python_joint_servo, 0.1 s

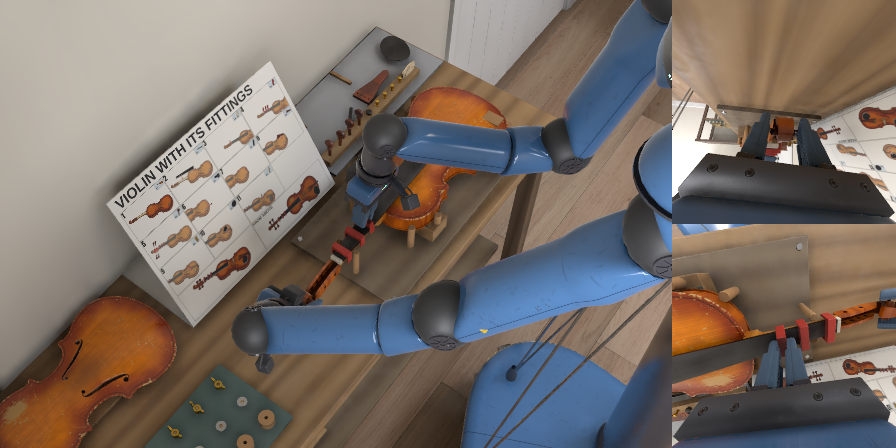R joints -17 10 98 1 -98 40, 507 -82 954, 15 7 -99, 39 91 12, 11. L joints 3 36 36 43 -88 -122, 579 90 908, -15 -70 -70, 94 -31 11, 39. Torso joints 802. Base. Camera 309 904 2378, 14 -55 -82, -98 -22 -2
right.servo_j([-0.290, 0.170, 1.702, 0.025, -1.708, 0.704])
right.gripper.move(0.011)
left.servo_j([0.055, 0.628, 0.636, 0.759, -1.542, -2.123])
left.gripper.move(0.039)
torso.move(0.802)
base.move(0.000, 0.000, 0.000)

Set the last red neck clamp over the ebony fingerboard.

right.servo_j([-0.287, 0.170, 1.680, 0.029, -1.701, 0.701])
right.gripper.move(0.000)
left.servo_j([0.054, 0.641, 0.615, 0.760, -1.547, -2.128])
left.gripper.move(0.001)
